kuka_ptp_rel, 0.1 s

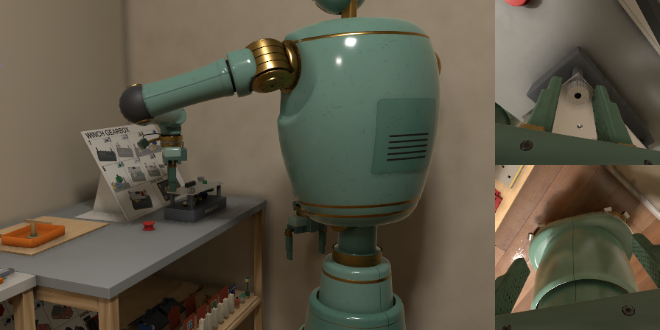R joints 5 2 -43 90 35 -107 76, 283 -39 683, 0 0 -100, 0 -100 0, 110. L joints 63 60 -72 102 103 -99 -35, 446 335 902, 0 0 -100, 96 -27 0, 34. Torso joints 363. Base. Camera -1004 871 1202, 87 -47 -15, -48 -88 0

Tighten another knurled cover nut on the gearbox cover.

L: PTP_REL {A1 0.52, A2 0.13, A3 -0.64, A4 0.11, A5 0.00, A6 0.29, A7 12.99}
